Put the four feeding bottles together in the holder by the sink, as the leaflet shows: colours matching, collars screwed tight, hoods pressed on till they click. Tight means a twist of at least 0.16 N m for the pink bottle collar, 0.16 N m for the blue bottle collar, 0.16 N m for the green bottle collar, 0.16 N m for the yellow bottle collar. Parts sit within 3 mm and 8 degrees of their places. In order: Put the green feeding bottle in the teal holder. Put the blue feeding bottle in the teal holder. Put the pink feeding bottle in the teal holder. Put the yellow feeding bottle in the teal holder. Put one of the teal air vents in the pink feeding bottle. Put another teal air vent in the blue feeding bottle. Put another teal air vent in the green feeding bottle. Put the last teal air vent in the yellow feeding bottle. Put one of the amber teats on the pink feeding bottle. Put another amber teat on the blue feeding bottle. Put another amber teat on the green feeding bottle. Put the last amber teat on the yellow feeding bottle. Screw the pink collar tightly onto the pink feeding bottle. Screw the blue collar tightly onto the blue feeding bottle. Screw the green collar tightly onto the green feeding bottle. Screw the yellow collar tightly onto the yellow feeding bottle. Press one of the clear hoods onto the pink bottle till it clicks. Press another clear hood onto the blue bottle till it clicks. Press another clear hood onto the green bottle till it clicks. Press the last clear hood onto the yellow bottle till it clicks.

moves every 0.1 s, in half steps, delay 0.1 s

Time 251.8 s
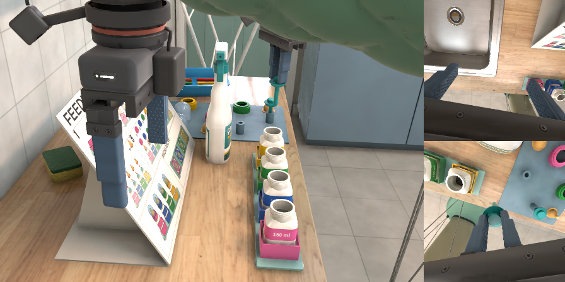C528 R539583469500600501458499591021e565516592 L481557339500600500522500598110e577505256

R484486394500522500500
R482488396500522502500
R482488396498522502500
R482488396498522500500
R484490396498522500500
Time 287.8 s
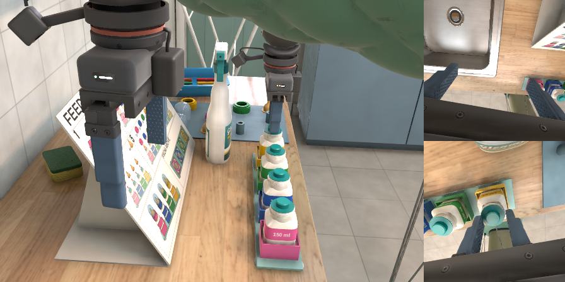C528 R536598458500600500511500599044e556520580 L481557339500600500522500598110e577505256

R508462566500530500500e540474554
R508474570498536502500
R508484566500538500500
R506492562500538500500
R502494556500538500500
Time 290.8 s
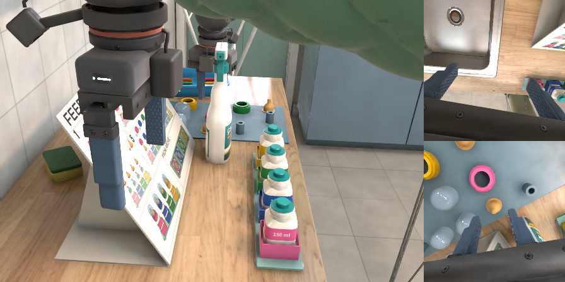C528 R502609499500600500592500461044e576528598 L481557339500600500522500598110e577505256

hold
hold
hold
hold
hold
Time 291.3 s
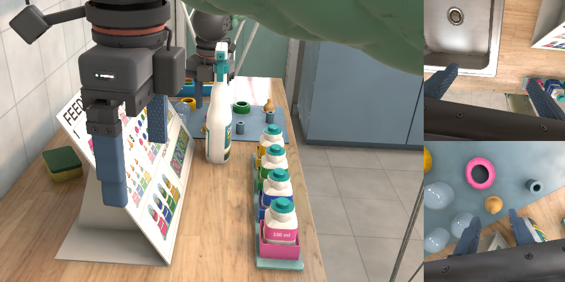C528 R502612498500600500592500461044e576529598 L482557339500600500522500598110e577505256

hold
R502498500
hold
R502498502
hold
hold
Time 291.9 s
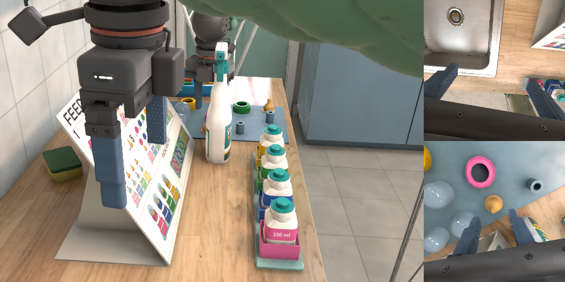C528 R501612498500600500592500461044e576529598 L481557339500600500522500598110e577505256

R502514502
R502534504
R502548504
R502550502
R502542502
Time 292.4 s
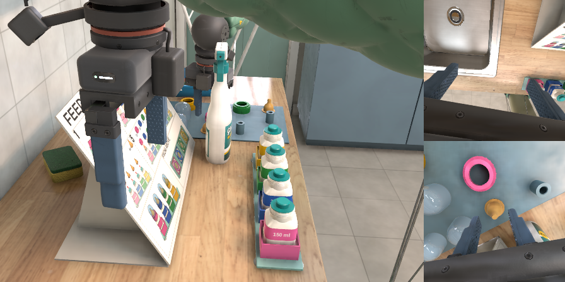C528 R501621499500600500592500461044e576534596 L481557339500600500522500598110e577505256

R502530500
R502514500
R504504502
hold
R502498502
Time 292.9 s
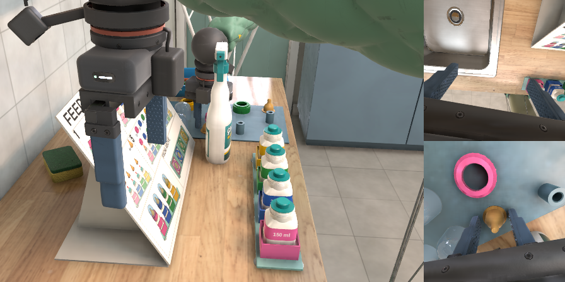C528 R501626499500600500592500461044e576536595 L481557339500600500522500598110e577505256

R502498502500500500479
hold
hold
hold
hold
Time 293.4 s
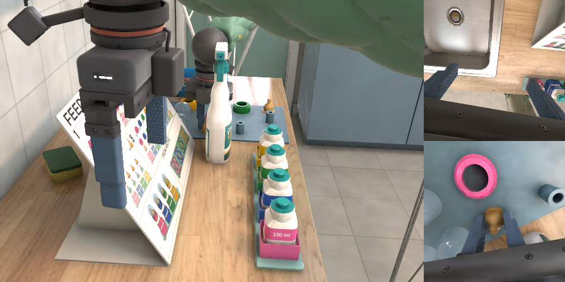C528 R501626499500600500592500461028e576536595 L481557339500600500522500598110e577505256

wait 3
R502470500
R502440500
R502412502e488460504
R506400502e488450506
R506390502500494500500
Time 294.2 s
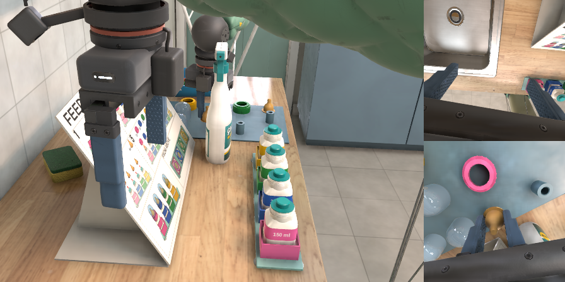C528 R501612499499600500592501461028e576527598 L481557339500600500522500598110e577505256

R510388504500486498500
R516386508500478498500
R522392510500474500500
R532392514500472500500
R544398518500470498500
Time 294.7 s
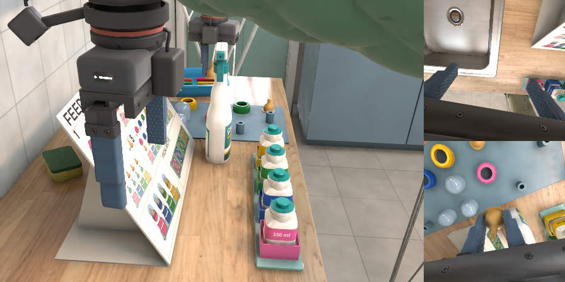C528 R506581501499600500598501480028e579514604 L481557339500600500522500598110e577505256

R558406524500468498500e528452526
R568418522500466500500e534454528
R572436492500464500500
R568460456500464498500
R550484424500462498500
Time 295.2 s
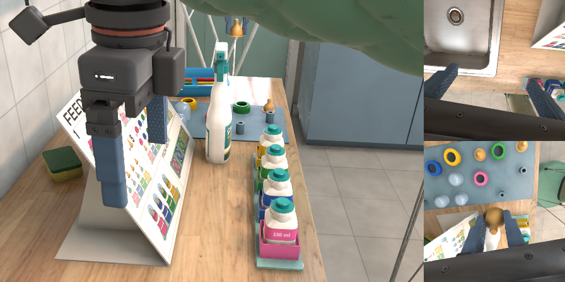C528 R521562501499600500600501509028e585503609 L482557339500600500522500598110e577505255

R530506408500462498500
R518520402500462498500
R512522406500462500500
R508524408498462502500e426518430
R508526410498462500500e428516428
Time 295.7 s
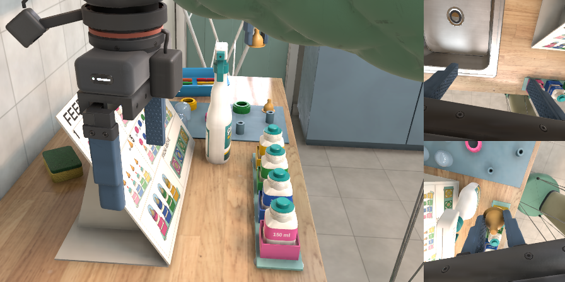C528 R527565477500600501590499543028e567507594 L481557339500600500522500598110e577505256

R506526410498462500500
R504526410500464502500
R502528410500464502500
R500528408498464500500
R502528404498462500500
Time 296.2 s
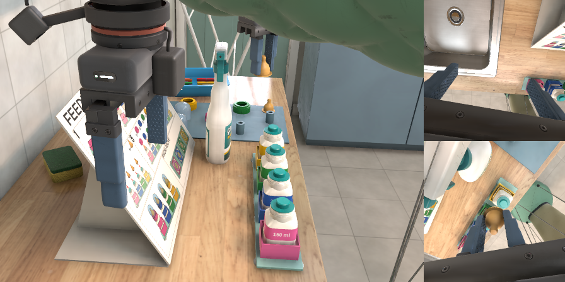C528 R527573452500600501570500571028e550512573 L481557339500600500522500598110e577504256

R502530404500462500500
R504530402500462500500
R504528402498464502500e452514400
R506528396498464502500e454514394
R506526398498468500500e462522394
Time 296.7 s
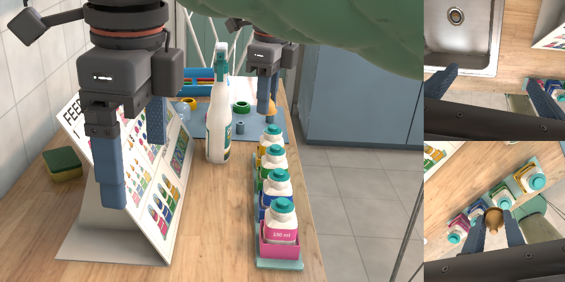C528 R527583422500600500539500592028e536516547 L481557339500600500522500598110e577505256

R508526396500468500500
R510526396500470502500
R512528398498474502500
R514530406498478500500
R512534428498482500500
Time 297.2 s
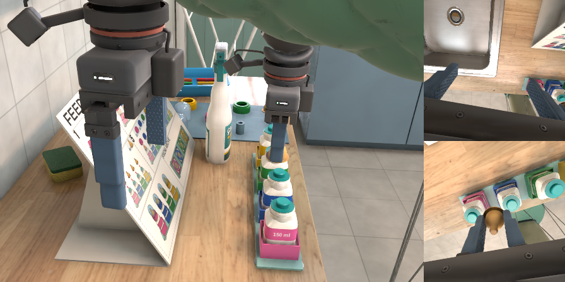C528 R529590396500600500515499599028e529522519 L481557339500600500522500598110e577504256

R508534458498488502500
R506522482
hold
R502498502500500500500
hold
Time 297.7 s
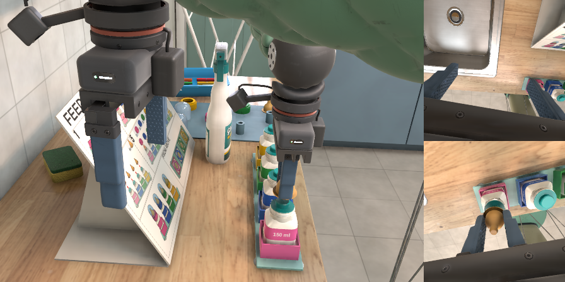C528 R530597388500600500508500600028e529524513 L481557340500600500522500598110e576504256

hold
R502506500
R502514502
R504518502
R504516502
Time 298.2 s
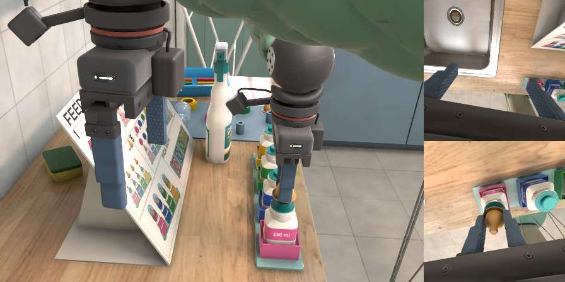C528 R530600388500600500508500600028e529526513 L481557339500600500522500598110e577504256

R504514502
R502510502
R502506502
R504502502500500500516
hold
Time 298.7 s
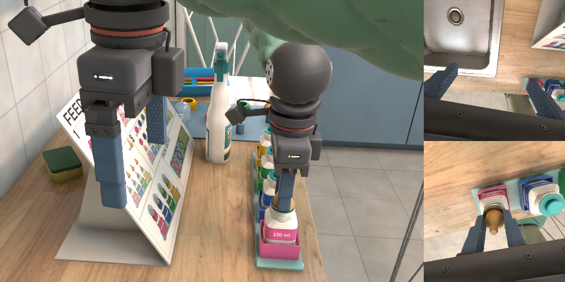C528 R530603388500600500508500600028e529527513 L481557339500600500522500598110e577504256

hold
hold
hold
hold
hold
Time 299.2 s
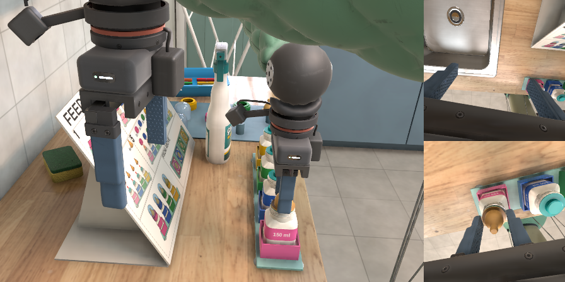C528 R530603388500600500508500600044e529527513 L481557339500600500522500598110e577504256

hold
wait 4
R504470502
R504442506
R506424524
R508422548
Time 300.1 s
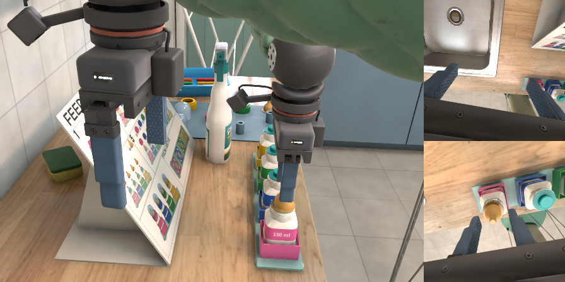C528 R530593390500600500508500600044e528522515 L481557339500600500522500598110e576504256

R510442578
R512468600
R514492610
R514502612
R514508610
